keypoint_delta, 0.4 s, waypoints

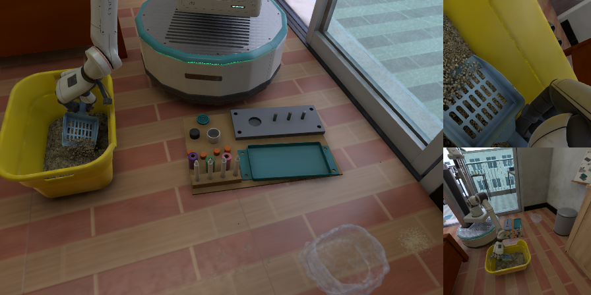R -472 788 800, -8 93 37, -97 1 -24, 3, tips 25 56 175, 31 83 180, 6 78 177, -14 55 154, -32 63 143. Base. Camera 895, 3 78 62, 100 -4 0

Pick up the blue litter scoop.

R504449483487483532496483534t499520492i499489497m499504503r499506501l500500500 B500500500
